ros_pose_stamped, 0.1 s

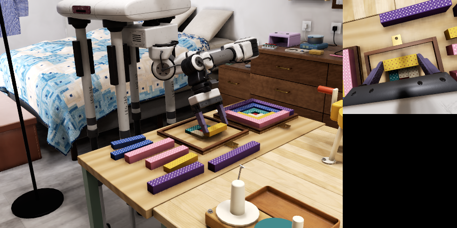R 652 -189 912, 46 -5 -89, -11 -99 0, 88. Camera 1337 -1129 1391, -64 68 -35, 74 68 -4
pose: {position: {x: 0.6524, y: -0.1892, z: 0.9120}, orientation: {x: 0.970, y: -0.054, z: 0.239, w: 0.013}}
gripper: {position: 0.0885}

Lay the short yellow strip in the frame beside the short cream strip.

pose: {position: {x: 0.6525, y: -0.1892, z: 0.9060}, orientation: {x: 0.970, y: -0.054, z: 0.238, w: 0.013}}
gripper: {position: 0.0785}
